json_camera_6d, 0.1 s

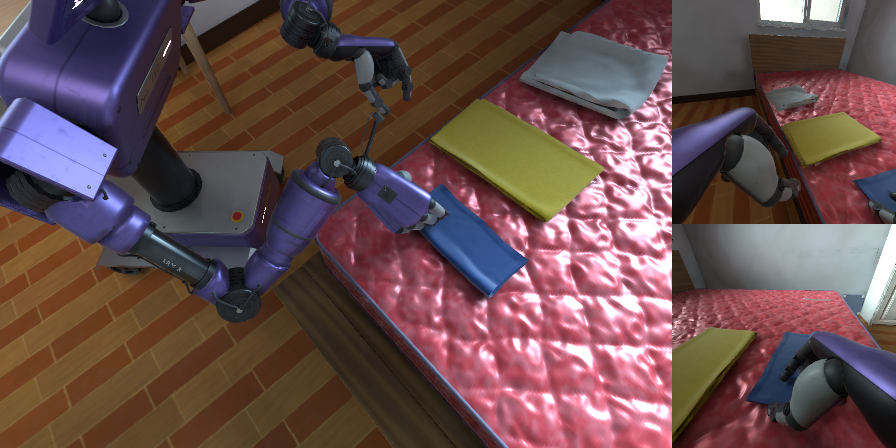R 270 -63 1053, 58 6 81, 58 67 -46, 33, tips 26 41 218, 27 123 219, 11 76 130, -17 70 116, -37 68 104. L 175 -366 1089, 47 77 43, -79 58 -20, 33, tips 26 -40 218, 27 -123 220, 11 -76 130, -17 -70 116, -37 -68 104. Camera 1363, -13 -49 -86
{"right": {"position": [0.270, -0.063, 1.053], "rotation": [0.572, -0.740, -0.354, 0.580, 0.670, -0.463], "gripper": 0.033, "thumb": [0.026, 0.041, 0.218], "index": [0.027, 0.123, 0.219], "middle": [0.011, 0.076, 0.130], "ring": [-0.017, 0.070, 0.116], "little": [-0.037, 0.068, 0.104]}, "left": {"position": [0.175, -0.366, 1.089], "rotation": [0.405, 0.248, -0.880, -0.787, 0.584, -0.198], "gripper": 0.033, "thumb": [0.026, -0.040, 0.218], "index": [0.027, -0.123, 0.220], "middle": [0.011, -0.076, 0.130], "ring": [-0.017, -0.070, 0.116], "little": [-0.037, -0.068, 0.104]}}

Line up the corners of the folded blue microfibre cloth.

{"right": {"position": [0.271, -0.061, 1.056], "rotation": [0.576, -0.738, -0.353, 0.579, 0.673, -0.461], "gripper": 0.033, "thumb": [0.027, 0.040, 0.218], "index": [0.026, 0.123, 0.219], "middle": [0.011, 0.076, 0.130], "ring": [-0.017, 0.070, 0.116], "little": [-0.037, 0.068, 0.104]}, "left": {"position": [0.175, -0.366, 1.089], "rotation": [0.405, 0.248, -0.880, -0.787, 0.584, -0.198], "gripper": 0.033, "thumb": [0.026, -0.040, 0.218], "index": [0.026, -0.123, 0.220], "middle": [0.010, -0.076, 0.130], "ring": [-0.017, -0.070, 0.116], "little": [-0.037, -0.068, 0.103]}}
